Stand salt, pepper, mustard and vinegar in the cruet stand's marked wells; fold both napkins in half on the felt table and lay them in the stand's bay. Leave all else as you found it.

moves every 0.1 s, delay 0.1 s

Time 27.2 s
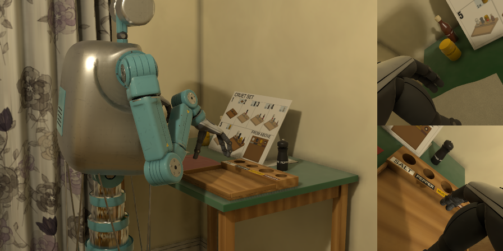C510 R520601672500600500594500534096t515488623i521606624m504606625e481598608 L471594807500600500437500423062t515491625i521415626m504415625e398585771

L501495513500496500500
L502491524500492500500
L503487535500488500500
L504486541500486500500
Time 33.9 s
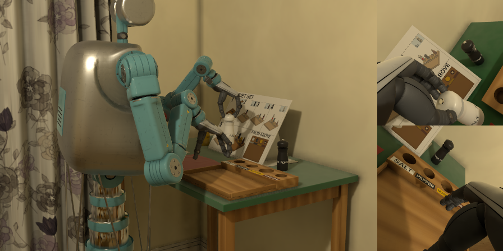C510 R520602672500600500594500533096t515488623i521606624m504606625e481598608 L543577737500600501402500480031t515477625i521431626m504432625e471575764

L519515460499512499500e512486501
L513521471499509500500e505494500
L508524483499505500500
L504524492
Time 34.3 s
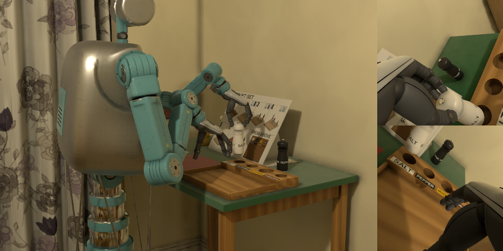C510 R520601672500600500594500534096t515488623i521606624m504606625e481598608 L549584722500600501400500495031t516477625i521431626m504432625e476570763

L501518498
L500509500
hold
hold
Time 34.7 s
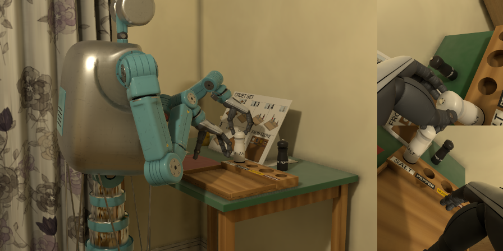C510 R520602672500600500594500534096t515488623i521606624m504606625e481598608 L550590721500600500400500496031t516477625i521431626m504432625e474573762

hold
L500500500
L500503500
L500505501
L501505501
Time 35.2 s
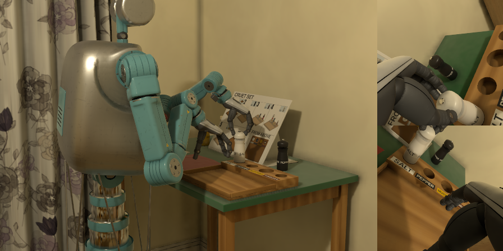C510 R520602672500600500594500534096t515488623i521606624m504606625e481598608 L550591721500600500400500496031t516477625i521431626m504432625e474573762

L501505501
L500505500
L500505500
L500505500
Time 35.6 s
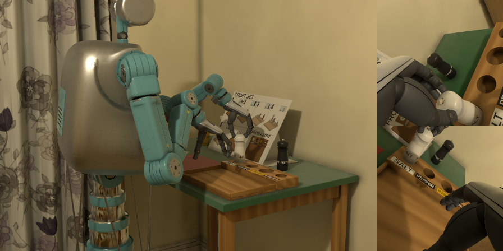C510 R520602672500600500594500534096t515488623i521606624m504606625e481598608 L550594721500600500400500496031t516477625i521431626m504432625e473574762

L500506500
L500506500
L500505500
L500505500
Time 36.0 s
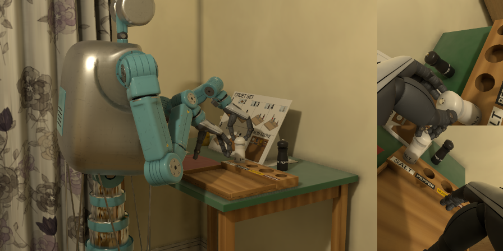C510 R520602672500600500594500534096t515488623i521606624m504606625e481598608 L550596721500600500400500496031t516477625i521431626m504432625e472575762

L500505500
L500504500
hold
L500500500500500500500
hold
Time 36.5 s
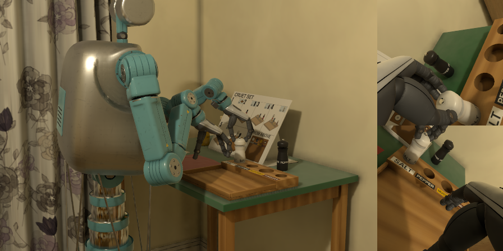C510 R520601672500600500594500534096t515488623i521606624m504606625e481598608 L551597721501600500400501496031t516477625i521431625m504432625e472575762

hold
hold
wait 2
Lt501481495i499512497m500506498
Lt500494499i500504499m500502499
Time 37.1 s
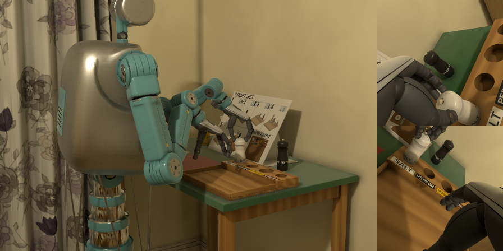C510 R520601672500600500594500534096t515488623i521606624m504606625e481598608 L551597721501600500400501496031t516477625i521431625m504432625e472575762

L500501501t500501500i500499500m500499500
Lt500501500i500499500m500499500
Lt500501500i500498500m500498500
Lt500502500i500498500m500498500
Lt500505500i500495500m500494500
Lt500510500i500489500m500489500
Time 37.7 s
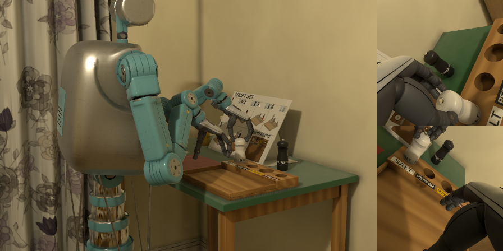C510 R520602672500600500594500534096t515488623i521606624m504606625e481598608 L551597721501600500400501496037t516480625i521428626m504429625e471576762

Lt500510500i500488500m500488500
Li500492500
hold
Lt500501500
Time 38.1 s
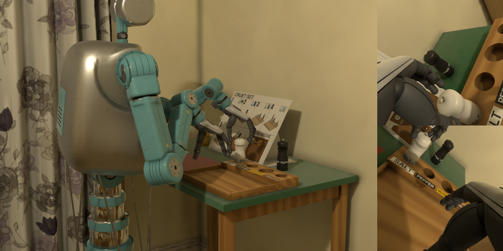C510 R520601672500600500594500534096t515488623i521606624m504606625e481598608 L551597721501600500400501496059t515490625i522416626m504417625e471576762

hold
hold
L500486500t500503500i500497500m500496500
L499473501t500505500i500494500m500494500
L496466509500498500500
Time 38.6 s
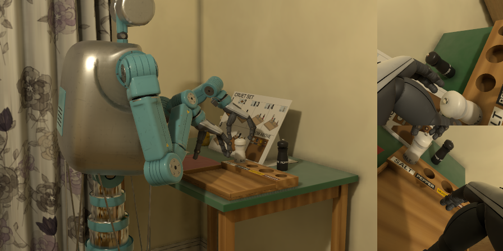C510 R520602672500600500594500534096t515488623i521606624m504606625e481598608 L551594721501600500400501496064t515493625i522414626m504414625e472575762

L490468519500495501500
L484479533500491501500
L478494543500488500500
L475501549500487500500
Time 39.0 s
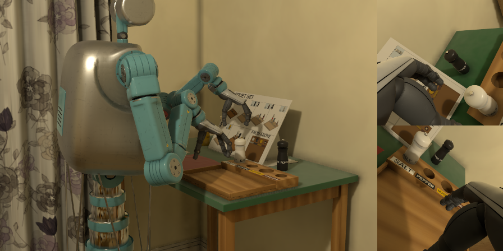C510 R520602671500600500594500534096t515488623i521606624m504606625e481598608 L546583732501600500401501487071t515496625i522410626m504410625e473571766

L475502550500487500500
L476502549500487501500
L477503549500486501500e471499525
L478504550501486501500
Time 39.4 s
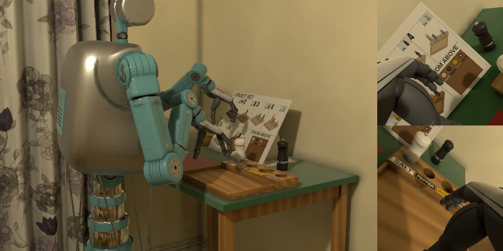C510 R520602672500600500594500534096t515488623i521606624m504606625e481598608 L535584753501600500405500468071t515496625i522410626m504410625e461573777

L479505551501487501500
L481507551500487500500
L483508551500487500500
L485509552500487500500
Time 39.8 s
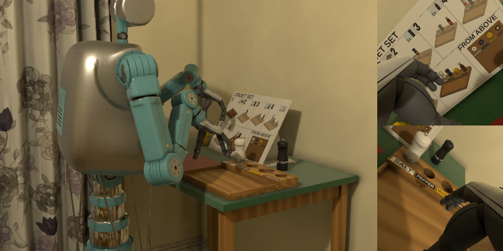C510 R520601672500600500594500534096t515488623i521606624m504606625e481598608 L527586775500600500414500449071t515496625i522410626m504410625e447572787

L487510552500486500500
L488511552501486500500
L490512553501487501500
L491513553500487501500
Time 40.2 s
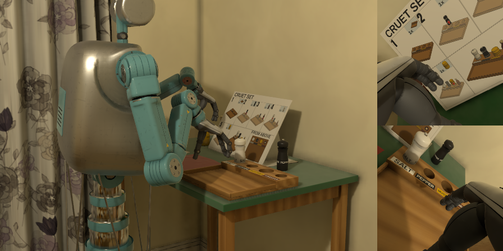C510 R520601672500600500594500534096t515488623i521606624m504606625e481598608 L522591797500600500426500433071t515496625i522410626m504410625e437571791

L492514552500487500500
L492514552501487500500
L492514552501487500500e497493505
L493512549501488499500
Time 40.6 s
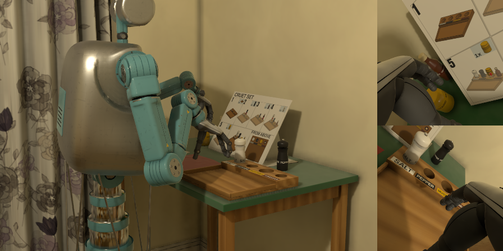C510 R520601672500600500594500534096t515488623i521606624m504606625e481598608 L518597820499600500440499420071t515496625i522410626m504410625e434569794

L493511543501489500500
L495508531501492500500
L498505519500495500500
L499502509
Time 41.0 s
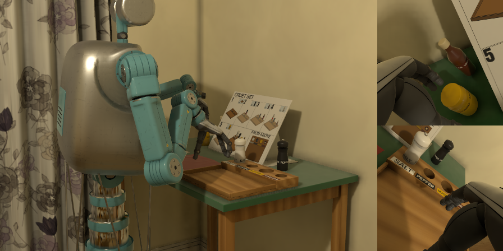C510 R520602672500600500594500534096t515488623i521606624m504606625e481598608 L516601836499600500451499413071t515496625i522410626m504410625e435567795

hold
hold
hold
L507508506501500499500
L514515512
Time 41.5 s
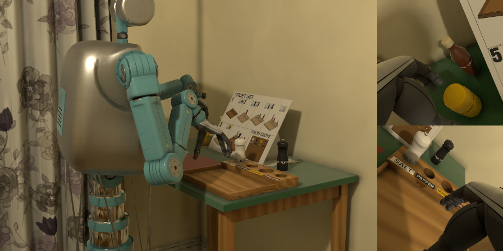C510 R520602672500600500594500534096t515488623i521606624m504606625e481598608 L516601837499600500452499412071t515496625i522410626m504410625e435566795

L512522510
L506525504
L501525501
L500521501
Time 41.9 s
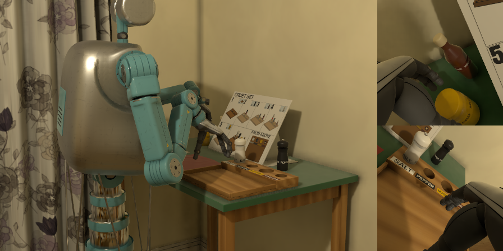C510 R520602672500600500594500534096t515488623i521606624m504606625e481598608 L520610841500600500452500412071t515496625i522410626m504410625e440568793

L500513500
hold
hold
hold
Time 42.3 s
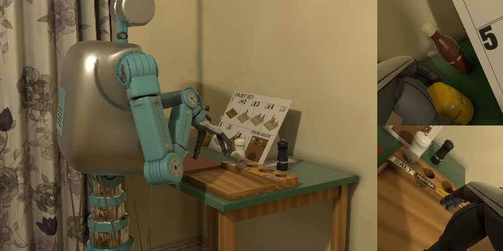C510 R520601672500600500594500534096t515488623i521606624m504606625e481598608 L520615841500600500452500412071t515496625i522410626m504410625e440570791

Lt500496500i500504500m500506500
Lt500490500i500509500m500511500
Lt500490500i500510500m500512500
Lt500490500i500510500m500507500
Lt500492500i500504500m500505500
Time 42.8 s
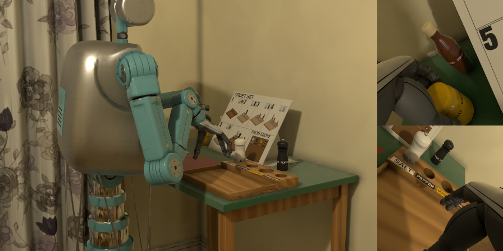C510 R520601672500600500594500534096t515488623i521606624m504606625e481598608 L520615841500600500452500412055t515488625i522418626m504420625e440570791

Lt500503500i500506500m500501500
Lt501488498i499510498m501505499
Lt502472493i499519496m501510497
Lt503458487i499525493m501514496
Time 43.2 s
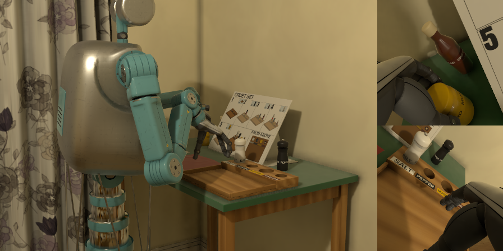C510 R520602672500600500594500534096t515488623i521606624m504606625e481598608 L520615841500600500452500412047t516486625i521424626m504424625e440570791

Lt503462488i499524493m500513496
Lt503463489i499525493m500515496
Lt502468492i499523495m500514497
Lt502473494i499519496m501511498
Lt501478496i499515497m501509498
Lt501484497i499511498m501507498
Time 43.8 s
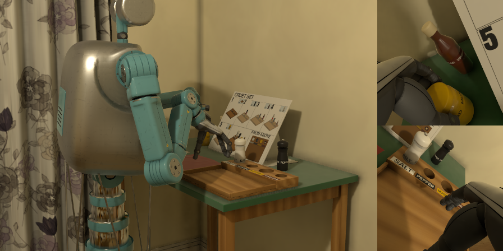C510 R520601672500600500594500534096t515488623i521606624m504606625e481598608 L520615841500600500452500412046t516485625i522424626m504424626e440570791

L500493499t501478496i499515497m500509498
L500480497t501475495i499516497m500510498
L501468489500502500500
L502464477500505500500
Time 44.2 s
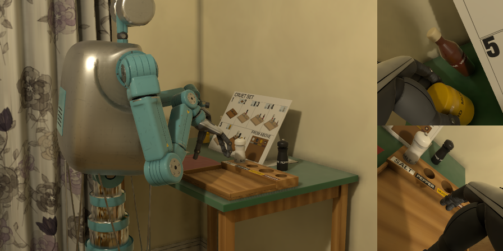C510 R520602672500600500594500534096t515488623i521606624m504606625e481598608 L520610840500600500452500412046t515485625i522424626m504425626e440569792

L503467465500508500500
L504474457500511500500
L504480451500512500500e493500501
L504483449500512501500
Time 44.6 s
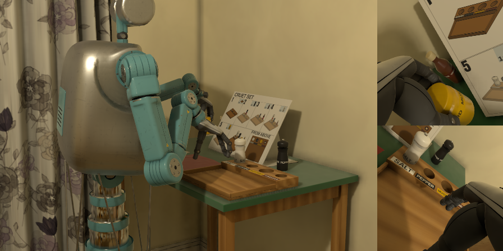C510 R520601672500600500594500534096t515488623i521606624m504606625e481598608 L521597825501600501441501419046t515485625i522424626m504425626e437568793

L504486448500513501500
L505491447499513500500
L504495447499513500500
L504497447499513500500
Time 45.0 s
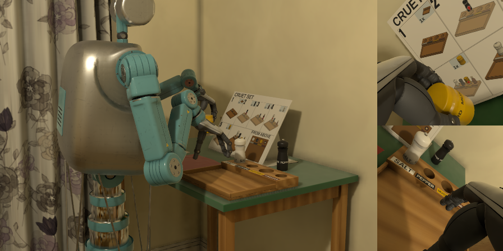C510 R520602672500600500594500534096t515488623i521606624m504606625e481598608 L523592802501600501427501431046t515485625i522424626m504425626e436569792

L505499448500512500500
L505501451500511500500
L504502460499510501500
L502501471499507501500
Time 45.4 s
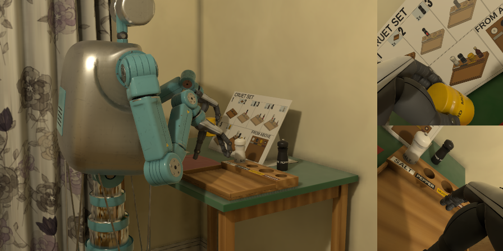C510 R520602672500600500594500534096t515488623i521606624m504606625e481598608 L524592781501600501417501445046t515485625i522424626m504425626e439573788

L501500483500504500500
L501500493
L500500498499501500500
hold
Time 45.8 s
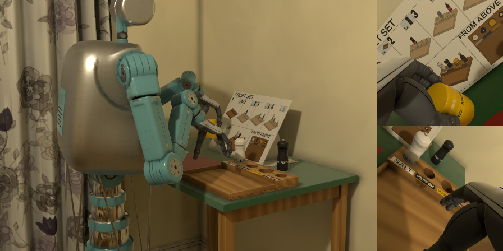C510 R520601672500600500594500534096t515488623i521606624m504606625e481598608 L525593775501600501414501449046t515485625i522424626m504425626e441575786

hold
B502499495
B506496481
B511491464
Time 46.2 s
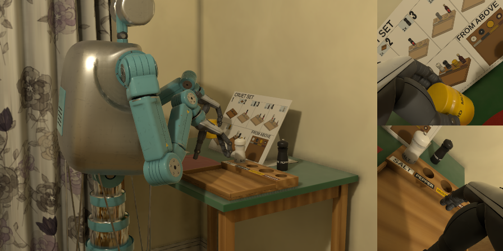C510 R520601670500600500595500532096t515488623i521606624m504606625e481598607 L526593774501600500413501451046t515485625i522424626m504425626e442575786

B515488451
B517487446
B515488451
B511492465
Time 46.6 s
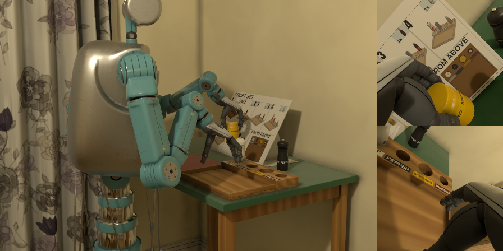C510 R528602653500600500598500518096t515488623i521606624m504606625e479598598 L549593755500600500407500464046t515485625i522424626m504425626e465575781

B505496483
hold
hold
hold
